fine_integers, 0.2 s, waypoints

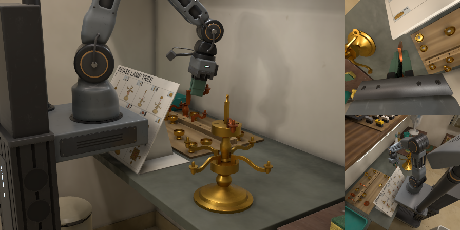R 344 -117 240, -18 7 -98, 33 95 1, 6. Base. Camera -419 -1150 533, 53 80 -28, 84 -55 1
34376,-11683,23970,-4848,-29058,-603,578,0,0,0

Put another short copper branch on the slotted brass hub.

33252,-18087,25664,-5744,-28886,-566,50,2,-4,-4
